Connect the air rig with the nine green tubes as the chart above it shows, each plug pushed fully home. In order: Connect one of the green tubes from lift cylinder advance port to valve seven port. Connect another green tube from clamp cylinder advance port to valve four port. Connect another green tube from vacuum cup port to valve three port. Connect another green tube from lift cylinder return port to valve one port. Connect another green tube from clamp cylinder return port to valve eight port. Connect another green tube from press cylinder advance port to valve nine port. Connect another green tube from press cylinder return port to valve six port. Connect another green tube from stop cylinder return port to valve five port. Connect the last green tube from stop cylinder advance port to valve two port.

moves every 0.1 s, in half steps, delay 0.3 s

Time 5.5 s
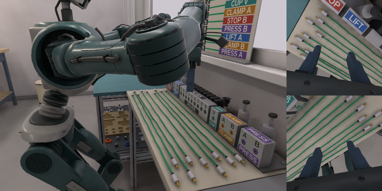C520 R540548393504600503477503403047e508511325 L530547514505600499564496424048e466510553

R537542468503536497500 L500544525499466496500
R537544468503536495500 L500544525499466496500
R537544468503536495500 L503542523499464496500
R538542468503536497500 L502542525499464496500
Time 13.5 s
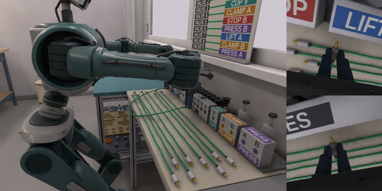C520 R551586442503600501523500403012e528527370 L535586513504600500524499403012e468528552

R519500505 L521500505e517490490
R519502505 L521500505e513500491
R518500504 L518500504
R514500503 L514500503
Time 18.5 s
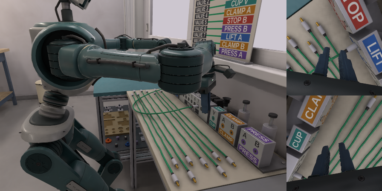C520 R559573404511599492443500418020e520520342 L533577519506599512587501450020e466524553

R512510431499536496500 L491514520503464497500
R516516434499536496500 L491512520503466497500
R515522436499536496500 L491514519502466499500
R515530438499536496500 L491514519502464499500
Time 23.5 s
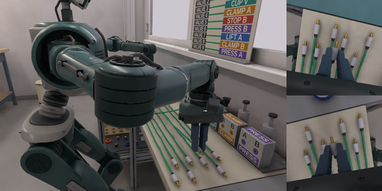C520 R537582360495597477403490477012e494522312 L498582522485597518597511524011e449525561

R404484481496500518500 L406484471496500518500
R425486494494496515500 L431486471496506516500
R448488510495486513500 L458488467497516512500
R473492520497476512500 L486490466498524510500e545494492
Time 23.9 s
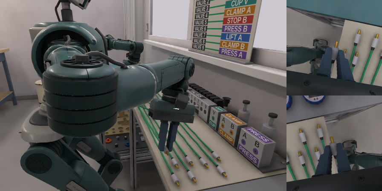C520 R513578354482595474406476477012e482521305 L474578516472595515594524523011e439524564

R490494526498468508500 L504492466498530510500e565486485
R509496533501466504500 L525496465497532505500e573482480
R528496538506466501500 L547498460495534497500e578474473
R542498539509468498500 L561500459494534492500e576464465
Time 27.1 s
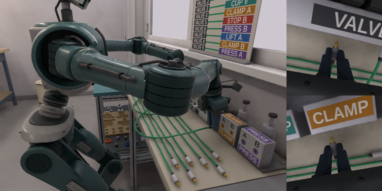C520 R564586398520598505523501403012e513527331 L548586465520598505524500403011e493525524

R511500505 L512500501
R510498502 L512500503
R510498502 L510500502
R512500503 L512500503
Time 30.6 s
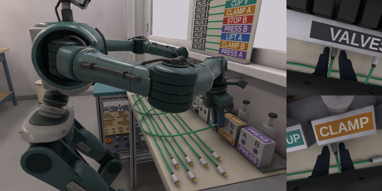C520 R568583399521598505523501403020e515527334 L553583466520598505524500403019e494524522

R483482494500534500500 L468480540500466502500
R484486488500536500500 L470492555500464500500e476492540
R487490485500536500500 L473498563500464500500e471494544
R490494481500536500500 L474500568500464502500e469498544
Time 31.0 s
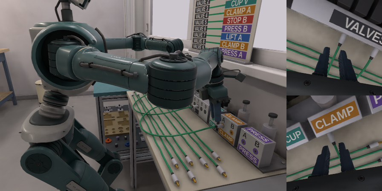C520 R565577398521598501502501400020e515524333 L545574469518598509545500410019e493520525

R491498477500536502500 L473502570500464502500e467502542
R492502473500536502500 L473502570500464500500e466502541
R494504472500534500500 L474500568500464500500e464496539
R496506474500534500500 L474500568500464500500
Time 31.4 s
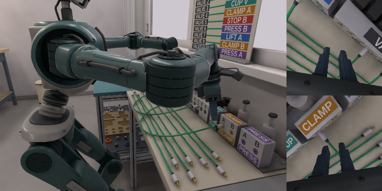C520 R562575394521598495474500403020e514523332 L539573483515598514568500426019e487519535

R497508477500536500500 L474500568500464500500
R497510477500536500500 L474500566500464502500
R498510475500536500500 L474500566500464502500
R496512472500536500500 L474502566502464500500
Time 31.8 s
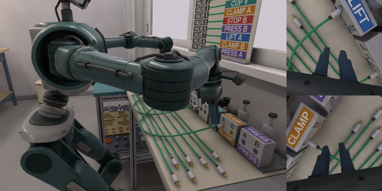C520 R561576389518598490449500414020e513524330 L534574498511598517585499448019e478519544

R496514472500534500500 L474508566502464500500
R496514472500534500500 L474514564500464500500
R496516472500536500500 L475518562500464500500
R494518472500536500500 L476524558500464500500e464502520
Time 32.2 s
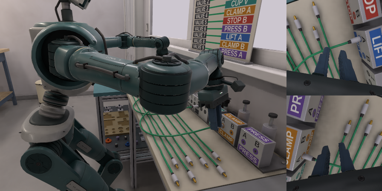C520 R560578383515598485427500431020e511525328 L528574513506598520596500473019e469520551

R495518470500536502500 L478530556500462500500
R495518468500536502500 L479534555500464500500
R496518472500534500500 L480536549500468502500
R497516479500528500500 L485528538500476500500
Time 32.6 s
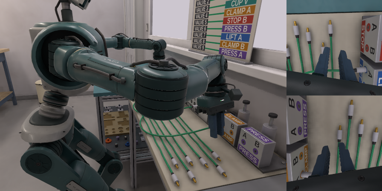C520 R559582377510598482412500453020e510526326 L522579526500598521600500501019e461521557

R499510485500518500500 L490518524500484500500
R499504494500508500500 L495508511
hold
hold
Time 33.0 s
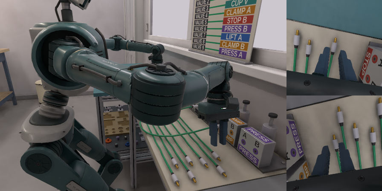C520 R558586371505598480403500475020e508528325 L519585536495598520597500523019e455524559

hold
hold
L502500500
L504500501
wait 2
R499516504 L501514494
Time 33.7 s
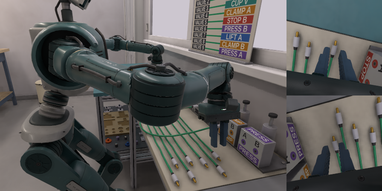C520 R558586371504598480403500477020e508528324 L519586537495598520597500525019e454524560

R500530508500502498500 L502530492502500499500
R501536506 L501536494
R501532504500500500500 L501532496
R500528502e501502502 L500528498
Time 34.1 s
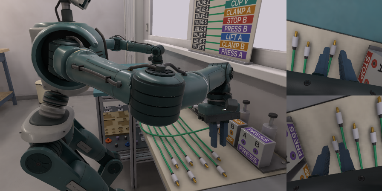C520 R558587371505598480403500477020e508528325 L519587536495598520597500525019e455525559

R500522500 L500522500
R500516500 L500518502
R500514500 L500514500
R500508500 L500508500
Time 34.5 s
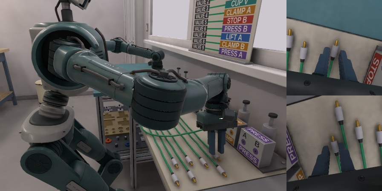C520 R558594372505598480403500478020e508530326 L519594535495598521597500525019e456527559

hold
R500502500
hold
R500502500500500500480 L500502500500500500480
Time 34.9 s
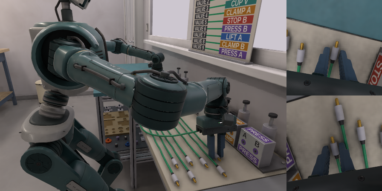C520 R558597372505598480402500478019e509531326 L519597536495598521597499525019e456528558

hold
hold
hold
R502500500 L502500500
R502484500 L500484498
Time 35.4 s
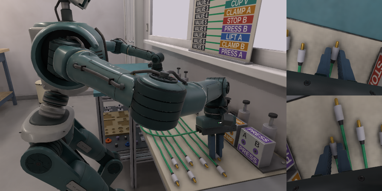C520 R558597372505598480403500478012e508531326 L519597536495598521597499525012e456528558

R498464501 L497464497
R480450497500500502500 L481450493499500504500
R459450492499500506500 L462450489498500508500
R432462484497500512500 L434462482497500512500e466482514
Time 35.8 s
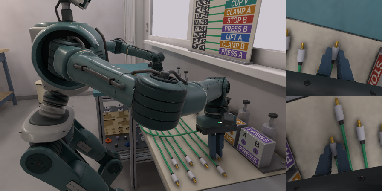C520 R558596372505598480403500478012e509531326 L519596535495598521597500525011e456528558

R411474479496500516500 L409474476496500516500e457482516
R397480475496500518500 L397480473496500518500
R393480474495500519500 L393482474496500518500
R391480474495500519500 L391480474496500518500
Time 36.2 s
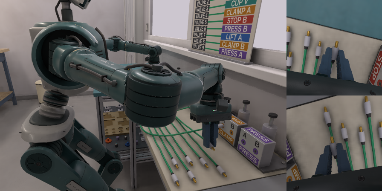C520 R549586371501598479403496478012e505527321 L511586533491598520597504524011e451524561

R392482472496500518500 L391480474495500519500
R392480472496500518500 L393480472495500519500
R395480475495500519500 L397482473496500518500
R411484487496500518500 L414484471496500516500
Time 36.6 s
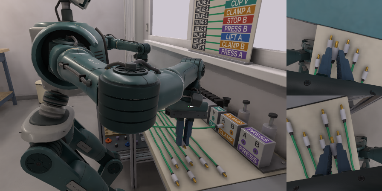C520 R526581365489596476404483478012e495525313 L487581527479596517596517524011e439523564

R431486498497498514500 L435486470497504514500
R455488510495486511500 L464488471497516514500
R475490521496472509500 L487490470497526512500
R493494529498466508500e547502528 L508494467498532508500e565496495
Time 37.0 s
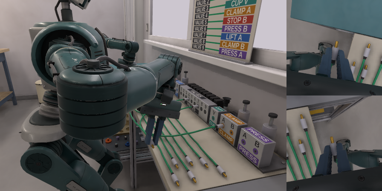C520 R504577361477594473407471478012e486523307 L466577521468594514593529523011e429522565

R508496535501466504500 L525496465497534503500
R527498541506468501500 L546498462495532497500
R543500545509468498500e547496536 L563500460494532492500e582484476
R549502543509468496500e540486532 L571500461494534492500e576466473
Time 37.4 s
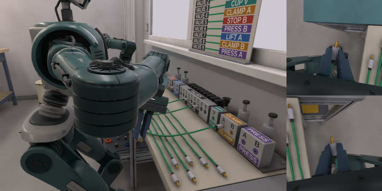C520 R498575365476591467414464463012e491524310 L462575514463591519593536506011e437522564

R552502539512466495500e532484530 L572502464492534492500e567466471
R552502539512466495500e527482525 L570502463492534490500e558486471
R552502539510466494500e525486524 L570502465492534490500e553494469
R552502539510464494500 L572502466492534490500e545498474
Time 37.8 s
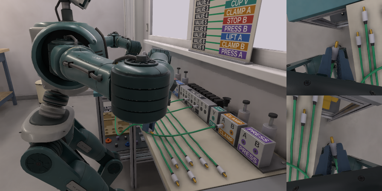C520 R506575374485593466426467441012e502523318 L474574506472593524592533480011e455518559

R552502539511464496500 L572502466494534490500
R552502539511466496500 L570502463494536490500
R552502539510466494500 L570502463492536490500
R550500541510466494500 L570502463492534490500
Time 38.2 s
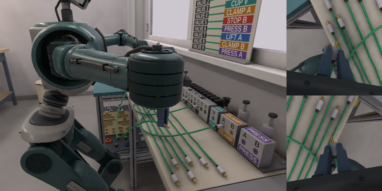C520 R518575383498596471444475421012e508520324 L490575498485596524586525455011e467516553

R550500541510466494500 L570502463494534490500
R552502541512466495500 L570500463494534490500
R552502541512466495500 L571500461492534490500
R550502541510466494500 L568500463492534490500
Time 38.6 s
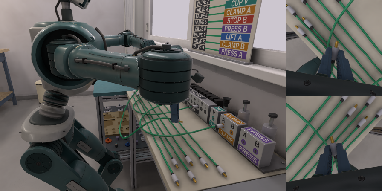C520 R529575391507598480467483407012e512520329 L506576490498598521572516432011e476516546

R549500543510464494500 L568500463494534490500
R549500543509466496500 L571502461494534490500
R552504541509468496500 L571504461494534490500
R551512537509470496500 L567512471494530492500
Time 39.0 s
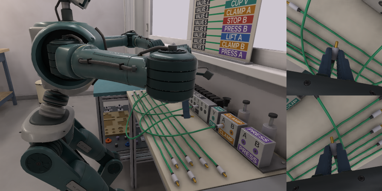C520 R541576401515598490492492401012e515521333 L522576481509598515552508415011e482517540

R546520532509474496500 L560520479494524492500
R540532522505486497500 L549532491497514495500
R534540512 L537540501
R525534506 L526534504
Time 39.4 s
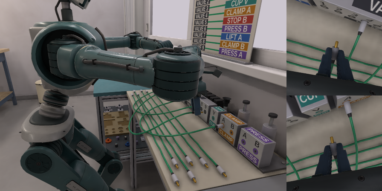C520 R552577409519598501517498401012e518522337 L537577473518598508530502405011e487519533

R516524504 L516524504
L506512501
R502502500
R500500500
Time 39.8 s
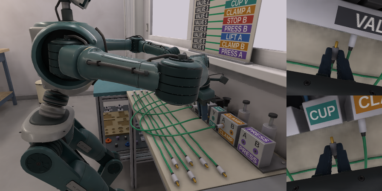C520 R560585413520598505523500403012e519526341 L546585472520598505524500403011e490524530

hold
L502498500
R504500501 L505498503
R510500502 L511500505
R511500505 L512500503
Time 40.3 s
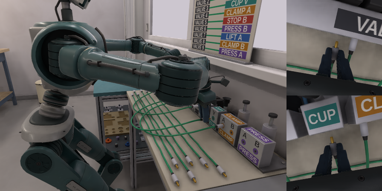C520 R561586413520598505523500403012e520527342 L546586472521598505524500403011e490525530

R511500505 L512500503
R512500503 L512500503
R512500503 L512500503
R514500503 L514500503
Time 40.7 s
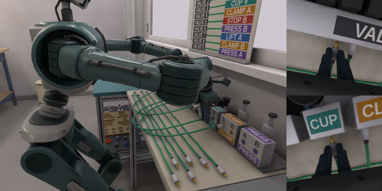C520 R562586414520598505523500403012e520527343 L548586473520598505524500403011e490525529

R518500504 L517500506
R521500505 L523500508
R523500506 L523500508
R521502505 L523500508
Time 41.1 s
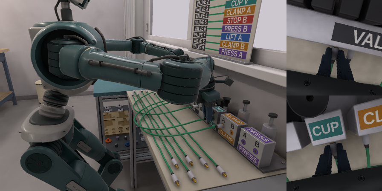C520 R565586414520598505523500403012e521527344 L551586474520598505524500403011e491525528

L517500506
R508502502 L507500504
R502502500 L504500501
R498502500 L500500500
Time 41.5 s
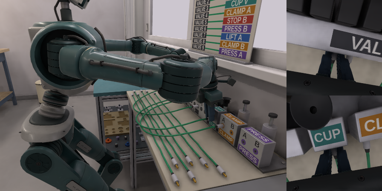C520 R566586415519598504523500403012e522527346 L552586474519598505524500403011e491525527

R498500500 L498500501
R498500500
L498500501500500500500
hold
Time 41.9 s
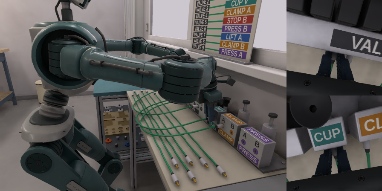C520 R566586415520598505523500403012e521527345 L552586474520598505524500403011e491525527

hold
R496500499500500500510 L498500500500500500510
R496500499500500500508 L498500500500500500508
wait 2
R498492500 L498490500
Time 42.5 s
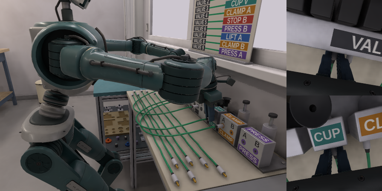C520 R566586415520598505523500403012e521527345 L552586474521598505524500403011e491525528

R494474499 L492472498
R486462497500506500500e499490496 L482458496500492500500e499474506
R479460493500518500500e496484489 L472454495500480500500e498470508
R476466490500528500500e495484486 L467460502500470500500
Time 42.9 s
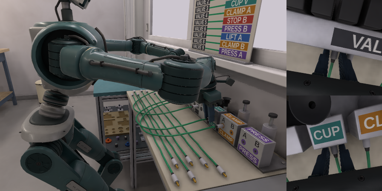C520 R566586414520598505523500403020e521527344 L552586474521598505524500403019e491525528

R477470486500532500500 L464470514500466502500
R479480476500534500500 L462482528500466502500
R481486467500534500500 L461492542500466500500
R485492459500534500500 L461498550500464500500
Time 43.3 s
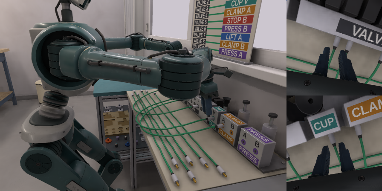C520 R562578413521598503511500401020e520523342 L546576474520598507536499407019e490519530

R487496452500536500500 L462500555500464500500
R487500450500534502500 L462500555500464502500
R487500450500534502500 L462500555500464502500e464498537
R489500450500536500500 L463502553500464500500e463496536
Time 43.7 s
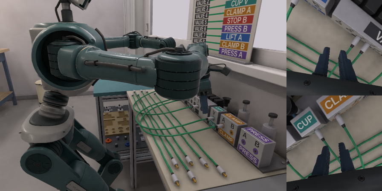C520 R557574406521598497484500401020e518522338 L538574482517598512560499420019e485519537

R489502450500536500500 L463502553500464500500e461494534
R489504452500534500500 L462500555500464502500e459498533
R488504454500534500500 L462500555500464502500
R488506454500534500500 L463502553500464500500
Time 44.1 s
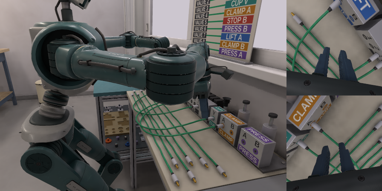C520 R555574395519598492458500409020e513522331 L530574494513598516580499440019e477518545

R488512454500536500500 L463506553500464500500
R488514454500536500500 L463510551500464500500
R488518456500534502500 L464516549500464502500
R489520458500534502500 L466520547500466502500
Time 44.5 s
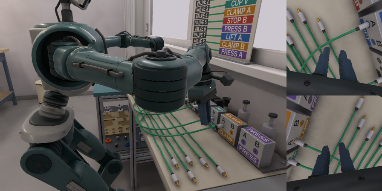C520 R552575384517598487436501424020e508523325 L521574507508598519593499464019e467519553

R491522459500536500500 L468524546500466500500
R489526458500536500500 L467530545502464500500
R489528458500534500500 L467534544500464500500
R490524463500530500500 L472530539500468500500
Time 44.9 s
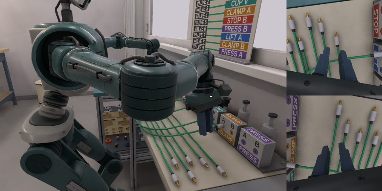C520 R549579375512598483417500444020e504524320 L514577518502598520600500491019e457521558

R490520471500526500500 L480522530500476500500e478498507
R494514480500518500500 L488516518500486500500
L494506507500494500500
hold
